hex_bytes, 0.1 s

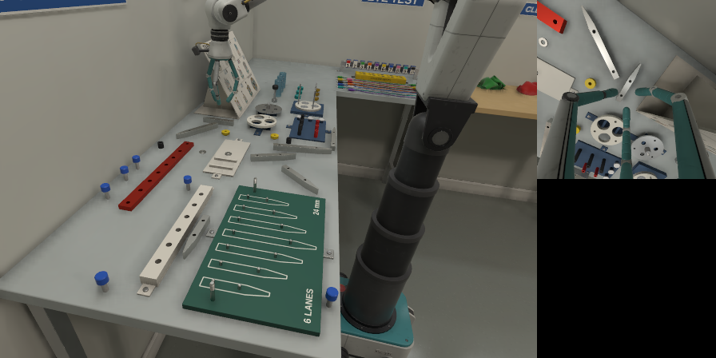R -150 377 1116, 0 100 -1, 15 1 99, 38, tips 0 -25 199, 22 13 200, -22 13 200. Base. Camera 473, 4 54 84, 100 -7 0

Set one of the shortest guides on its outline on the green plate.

801809875800800800C84800800800800800800800800800800800800
